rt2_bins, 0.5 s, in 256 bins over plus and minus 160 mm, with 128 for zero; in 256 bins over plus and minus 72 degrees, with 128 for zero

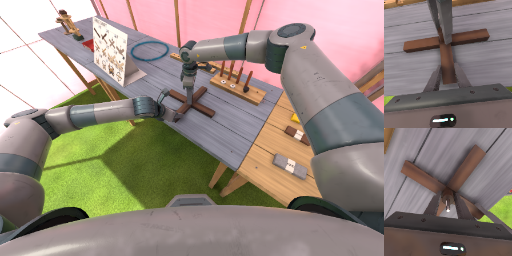R 691 -16 42, 0 0 -100, -98 21 0, 43. L 600 57 22, 51 -40 -77, -61 -79 0, 40. Base. Camera 128 -2 582, 56 -2 -83, -4 -100 0

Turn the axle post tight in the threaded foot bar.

0 128 128 128 127 127 216 170 128 128 128 128 128 128 196 128 128 128
